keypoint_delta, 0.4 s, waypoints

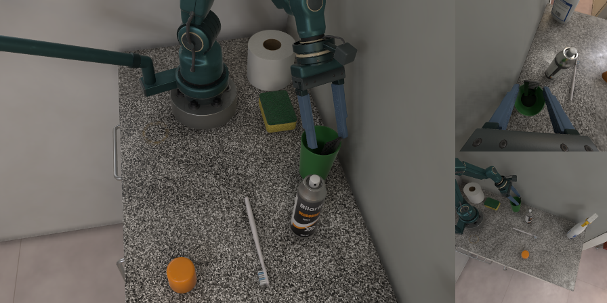R 173 608 518, 21 84 -50, -92 -1 -39, 51. Camera 735, -1 78 62, 100 1 0

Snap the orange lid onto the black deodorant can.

R497468505495498490491501501
